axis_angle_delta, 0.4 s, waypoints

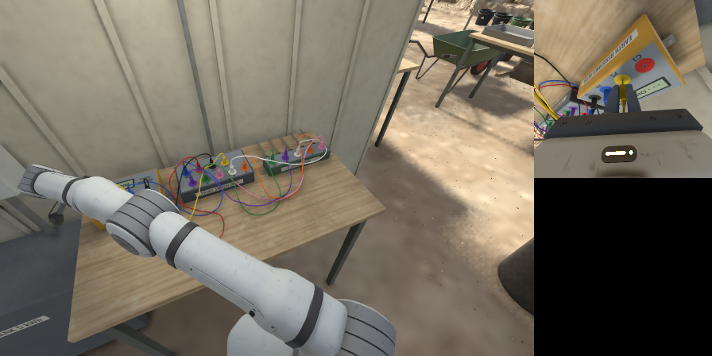R 553 609 110, 46 -18 -87, 36 93 0, 12. Base. Camera 4 143 732, 69 -7 -72, -9 -100 0

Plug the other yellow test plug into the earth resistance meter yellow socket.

position: 0.2 -0.1 -0.8; rotation: 0.96 0.21 -0.18 0.1; gripper: 0.0
base: 0.0 0.0 0.0
